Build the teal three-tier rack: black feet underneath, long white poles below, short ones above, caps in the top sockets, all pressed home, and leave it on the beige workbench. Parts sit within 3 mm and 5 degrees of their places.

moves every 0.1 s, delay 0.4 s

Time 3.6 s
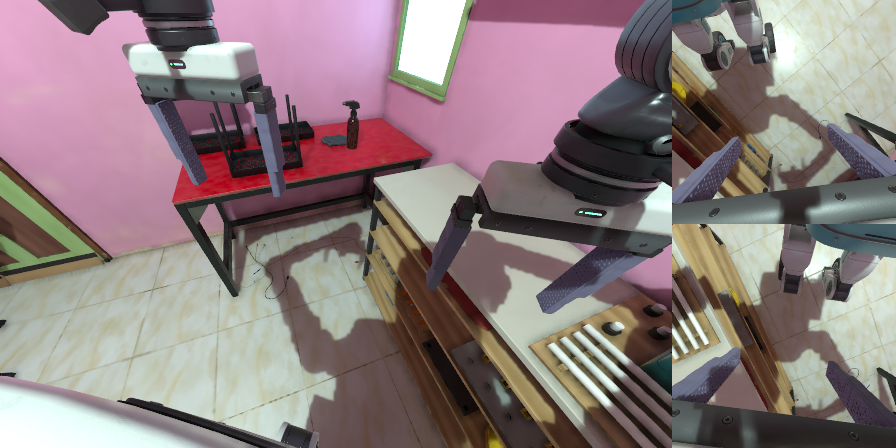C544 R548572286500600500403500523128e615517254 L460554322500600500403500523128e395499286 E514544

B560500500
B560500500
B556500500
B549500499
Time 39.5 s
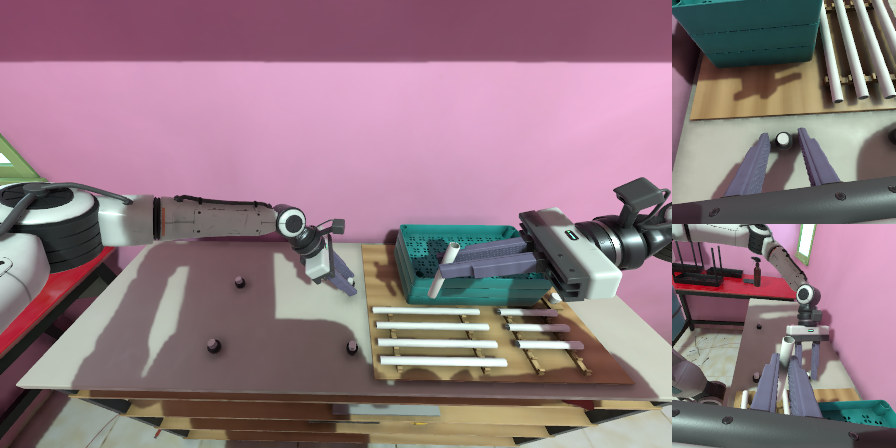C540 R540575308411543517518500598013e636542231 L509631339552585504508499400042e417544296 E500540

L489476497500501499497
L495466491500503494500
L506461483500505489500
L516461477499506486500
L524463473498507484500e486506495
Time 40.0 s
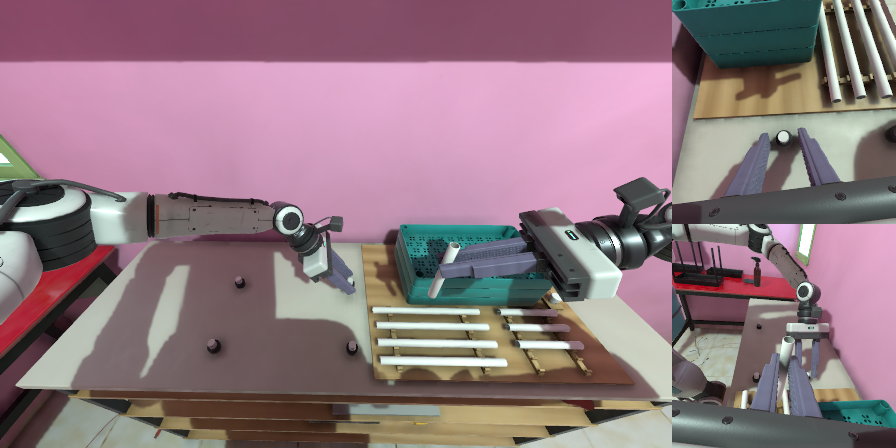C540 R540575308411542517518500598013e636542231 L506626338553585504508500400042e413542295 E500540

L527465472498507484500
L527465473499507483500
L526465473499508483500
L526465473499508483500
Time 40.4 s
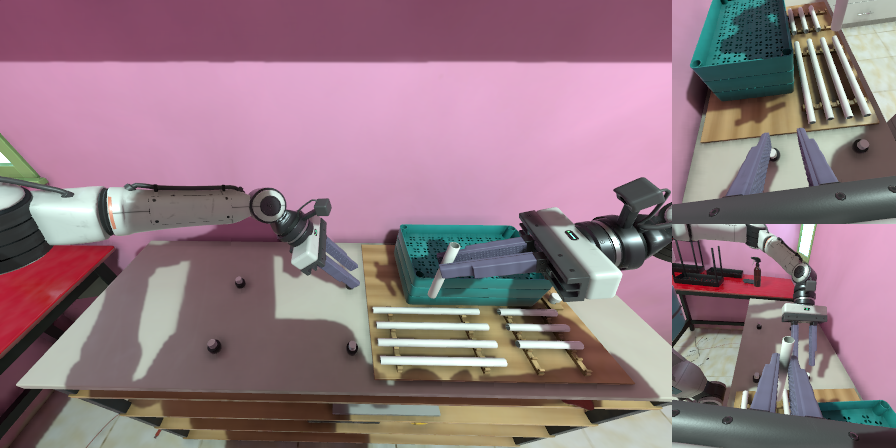C540 R540575308411543517518500598013e636542231 L512609329569573498499498400039e404542292 E500540

L528467474499507484500
L529472477499505487500
L528482484499503492500
L524493491500502496500
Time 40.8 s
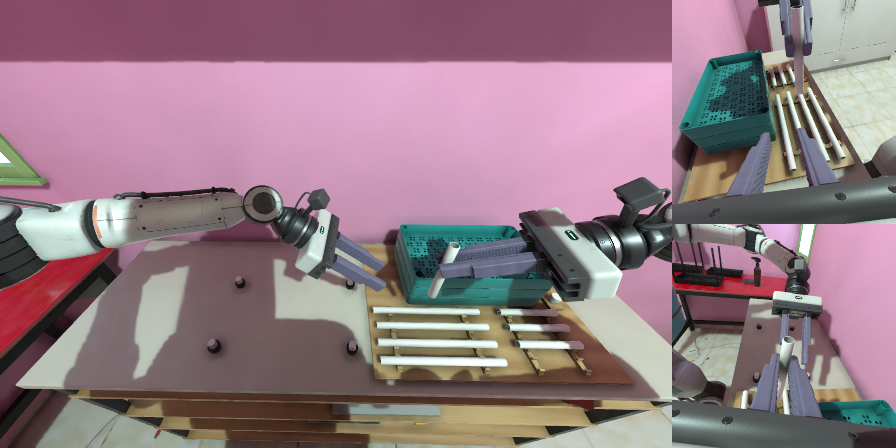C540 R540575308411543517518500598013e636542231 L524594316584553488487499401039e402549290 E500540

L514499496
hold
hold
hold
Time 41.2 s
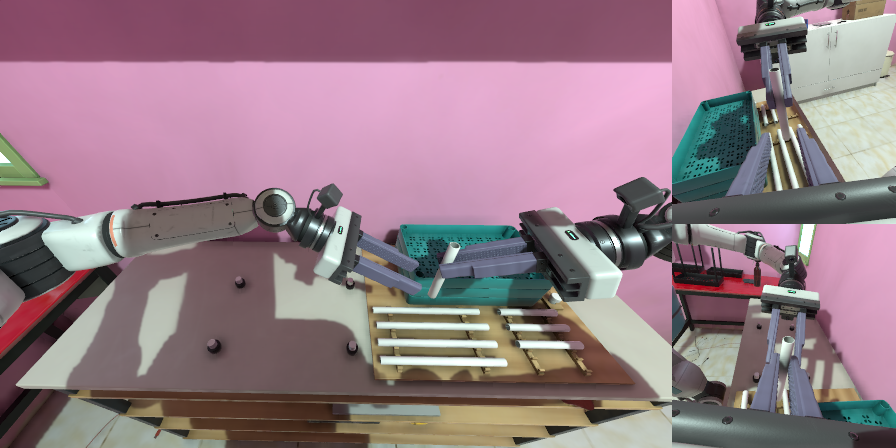C540 R540575308411543517518500598013e636542231 L536585309589542483481500402039e407553292 E500540

R500500500 L508501499e508495504
L517500497499500500500
L520500496
L517500496
L509500498
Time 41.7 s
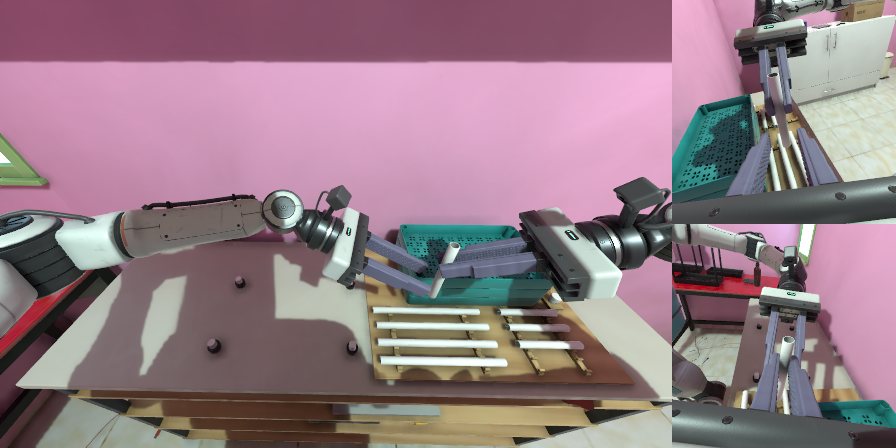C540 R540575308411543517518500598013e636542231 L538585309589541483481500402039e409552293 E500540

hold
L500500500
L500500500500499500461
hold
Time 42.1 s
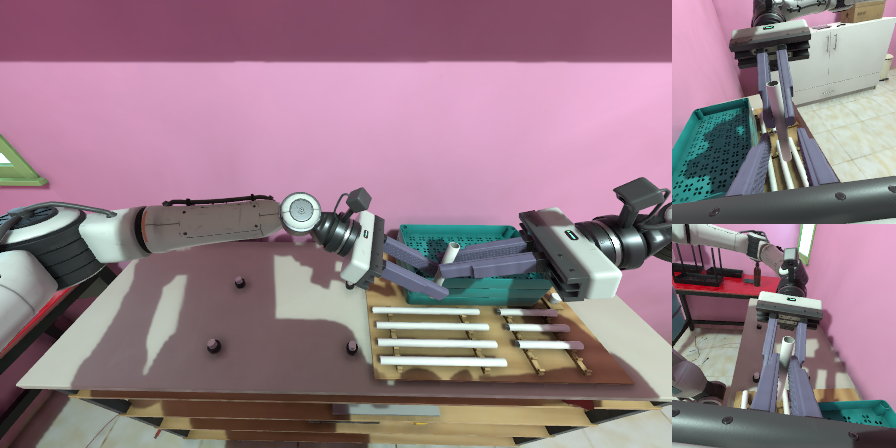C540 R540575308411543517518500598013e636542231 L545585307589541483481500402039e414551295 E500540

hold
hold
hold
hold
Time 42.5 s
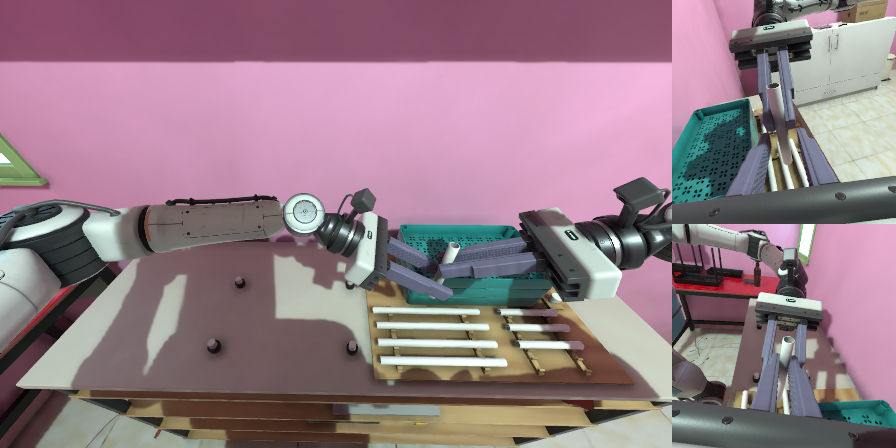C540 R540575308411543517518500598013e636542231 L546585307590541484482500402039e414551295 E500540

hold
hold
hold
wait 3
R500500500500500500521
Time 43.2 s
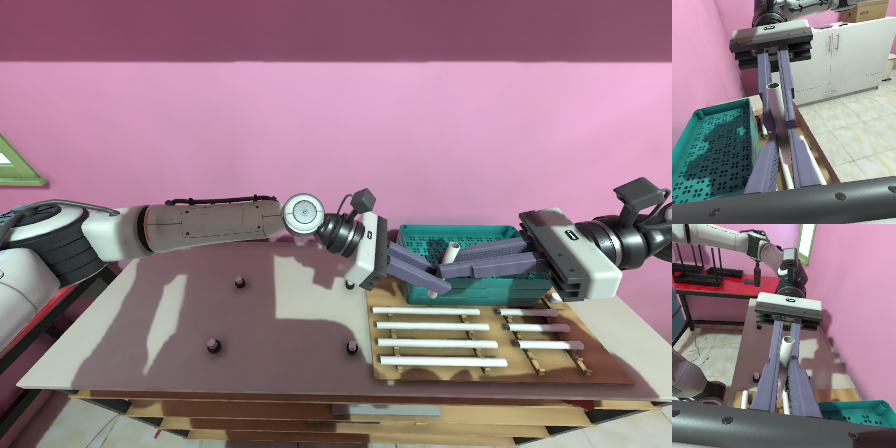C540 R540575308411543517518500598013e636542231 L546585307590541484482500402014e414551295 E500540

hold
hold
hold
hold
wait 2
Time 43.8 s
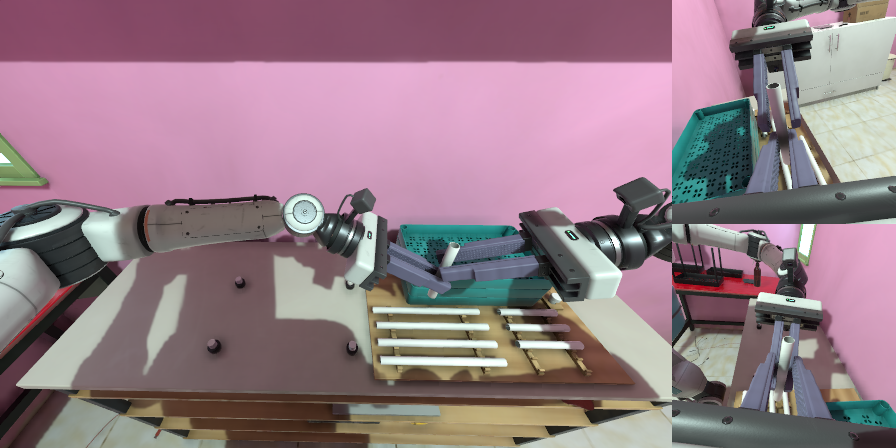C540 R540575308411543517518500598034e636542231 L546585307590541484482500402013e414551295 E500540

R513500498 L488501501
R526501496500500499496 L474502502
R531506500499499494500 L462503502
R532510506499497488500 L454504502
R528512511498496484500 L450505502
R524514512498496482500 L449505502e466504477
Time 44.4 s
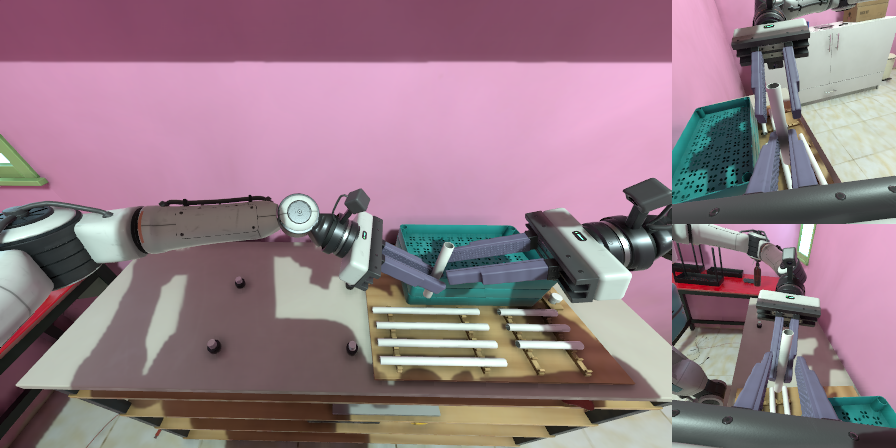C540 R546575307411543517519500598034e636542227 L540586308590541484482500402013e409552293 E500540

R522514513498496482500 L449504502e467501475
R523514513498497482500 L449504503
R523513514499497482500 L450505503
R523513513499496482500 L450505502
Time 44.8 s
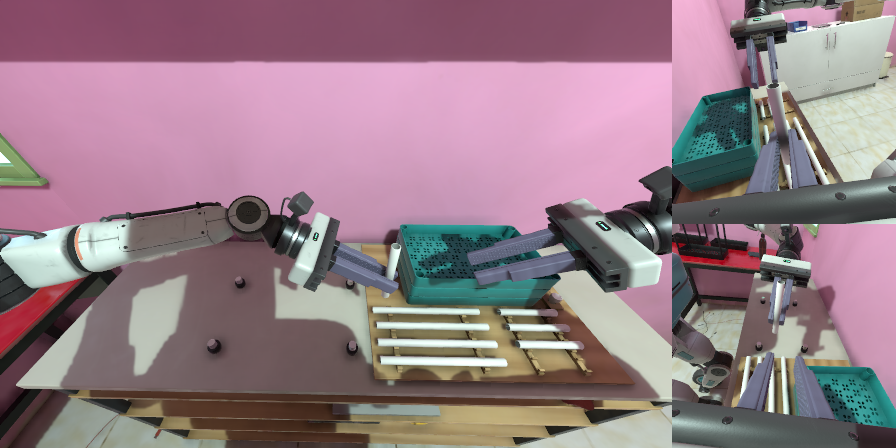C540 R559580311422562511513499599030e636541232 L519588309590541484483500402013e392555283 E500540

R523513513498496482500 L449505503
R523513513498497483500 L449505503
R523515513498497483500 L450504503e484495478
R521519511499497485500 L450504503500501501500e486493480
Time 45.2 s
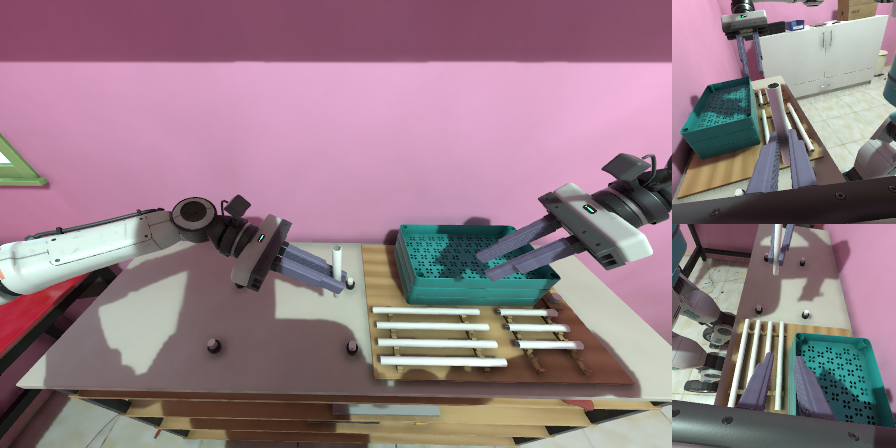C540 R569586317441580506507498600030e634538242 L496590310590541484482500402013e379556271 E500540

R513522507500498490500e496497510 L450504503e488494481
R505522502e498499504 L450504502e490496482
R500513500500500499500 L449505502e492497485
R500505500 L449505503e494498488
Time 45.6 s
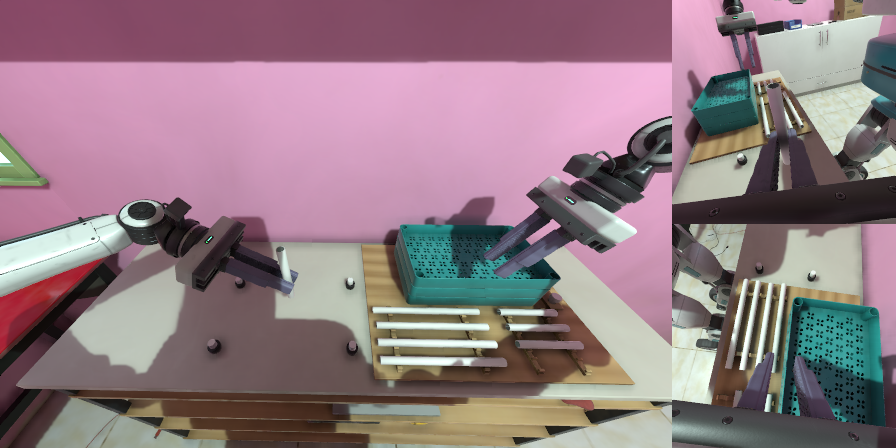C540 R579593323462593501502500600030e630536252 L473592311589542484482500402013e372554260 E500540

L450505503e496498492
R500500500 L450504503e497498494
L450504503e498497496
L450505503
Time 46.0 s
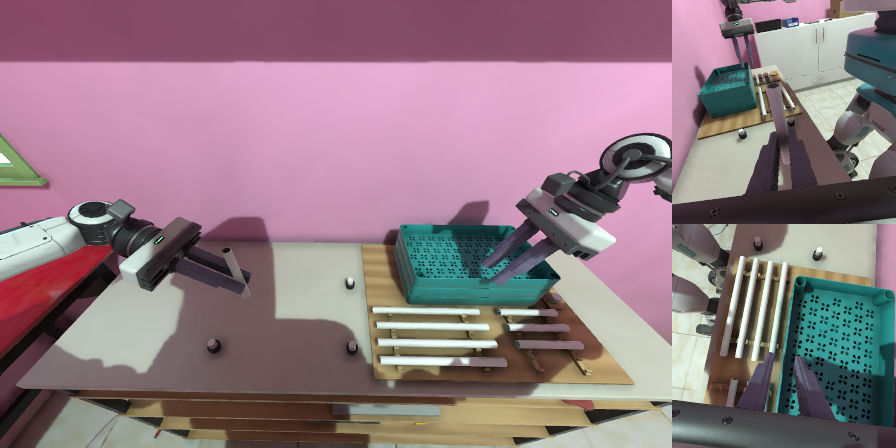C540 R580599323466594500501500600030e630536253 L450593312589542483482500402013e368553252 E500540

L452505502
L455505502
L464504502
L475503502
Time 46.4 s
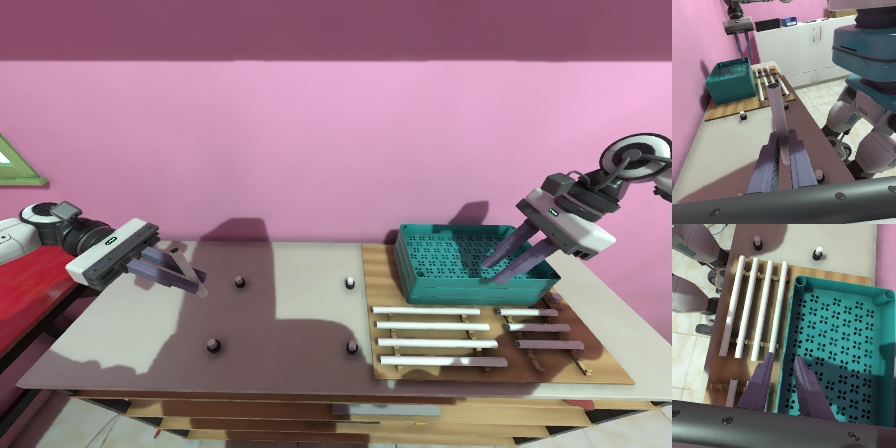C540 R580599323466594500501500600030e630536253 L428595313589542483482500402013e367552251 E500540

L488502501
hold
hold
R500507500
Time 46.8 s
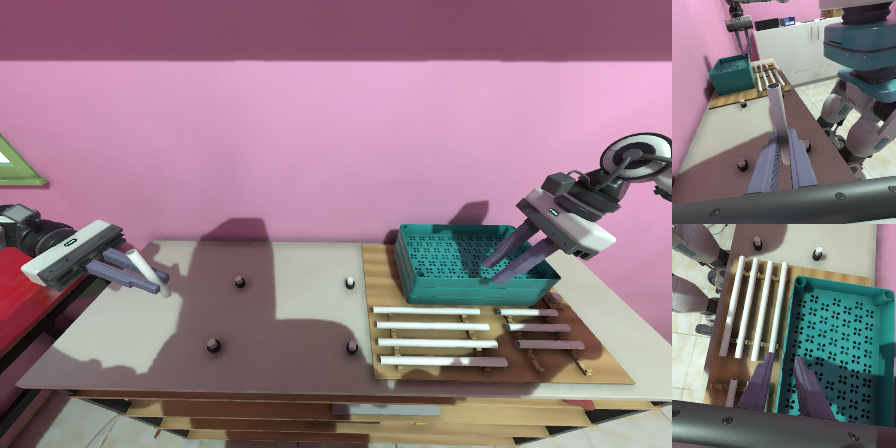C540 R580599323466594500501500600030e630536253 L411596313589542483482500402013e368553253 E500540

R500514500
R500517500
R500517500
R500516500
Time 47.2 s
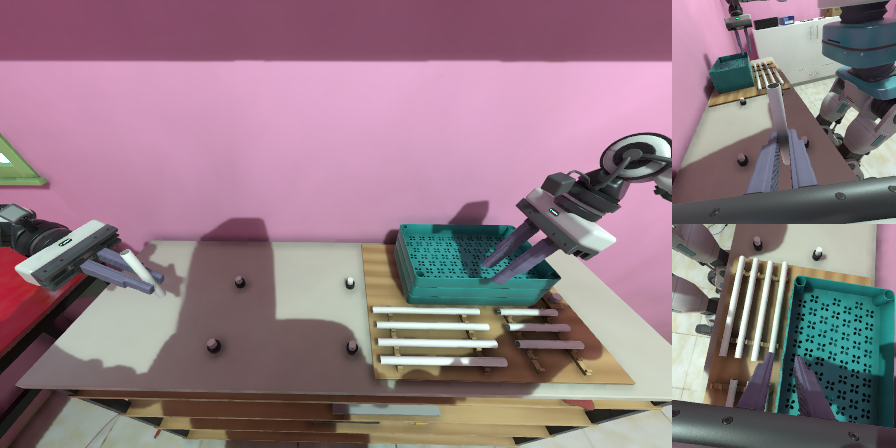C540 R580600323466594500501500600030e630536253 L410597314589542483482500402013e368553254 E500540

R500513500
R500507500
hold
R500500500
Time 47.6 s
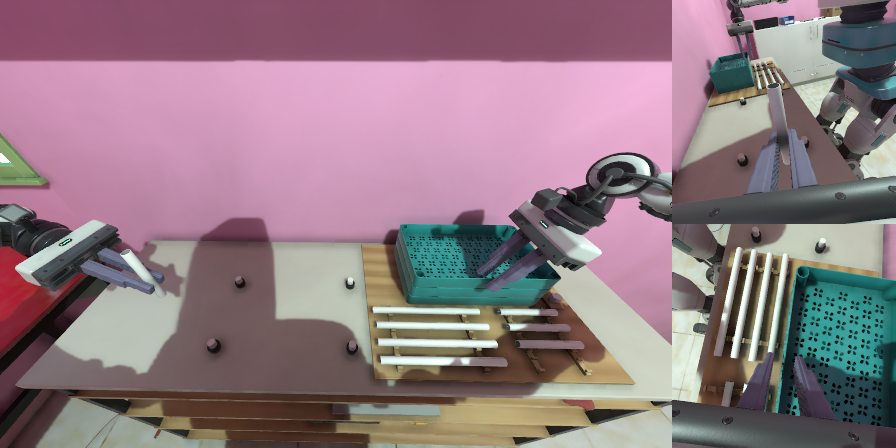C540 R580607323466594500501500600030e630538253 L411597314589542483482500402013e368553254 E500540

R500500500500500500470
hold
hold
hold
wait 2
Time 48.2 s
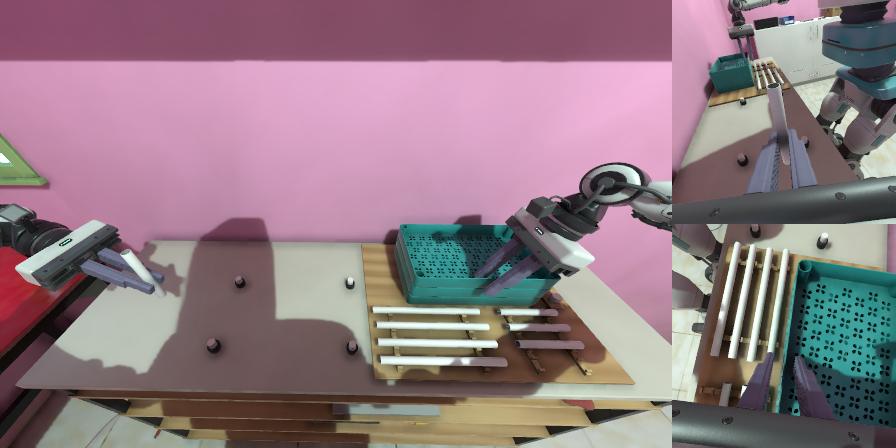C540 R580609323466594500501500600030e630539253 L411597314589542483482500402013e368553254 E500540

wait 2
R498487500
R494475499
R477476495
R460483490
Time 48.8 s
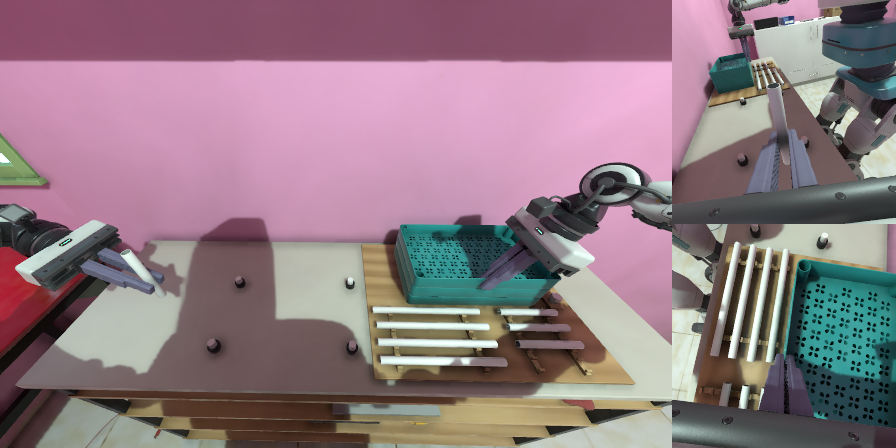C540 R580609323466594500501500600002e630539253 L411597314589542483482500402013e368553254 E500540

R451490488e494491511
R448494488
R447496488
R448496488
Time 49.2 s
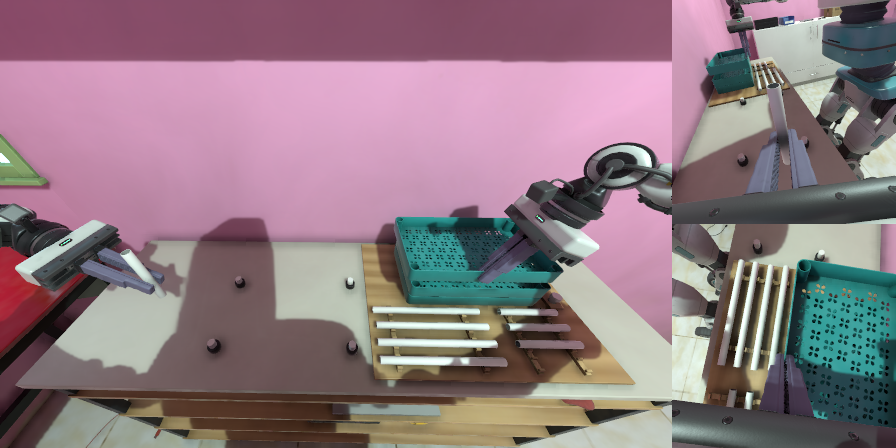C540 R570600321466594500502500600002e629536255 L410597314589542483482500402013e368553254 E500540

R448497487
R448498487e481491525
R448501488e478492527
R448503488e473493529
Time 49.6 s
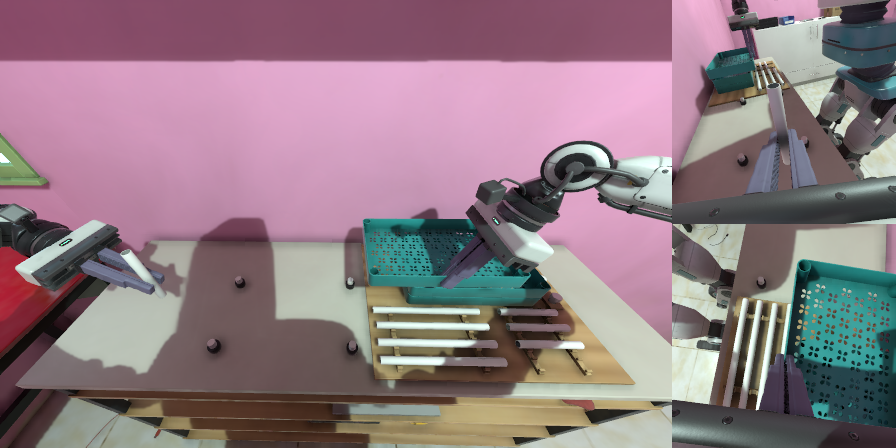C540 R547598315467594500501501600002e624533263 L411597314589542483482500402013e368553254 E500540

R448506487e470494529
R448508488e468495528
R449510488e463499528
R449512488e461499526
